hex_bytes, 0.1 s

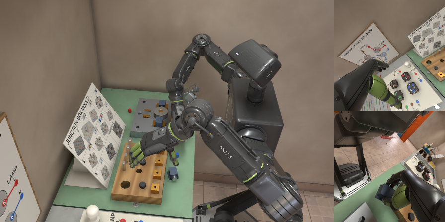R 106 1053 1139, 0 100 -1, 29 -1 -96, 28, tips 14 25 124, 24 68 126, 7 68 125, -10 43 56, -22 42 51. L -13 702 633, 0 100 0, 100 0 -10, 96, tips 15 12 123, 21 -106 124, 4 -106 125, -13 -107 122, -28 -104 102. Base. Camera 1173, 2 63 77, 100 -3 0

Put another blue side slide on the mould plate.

8716B78078007FF84FDD5800800800800800800800800800800800800800800800800800800800800800000800800800800800800800800800800800800800800800800800800
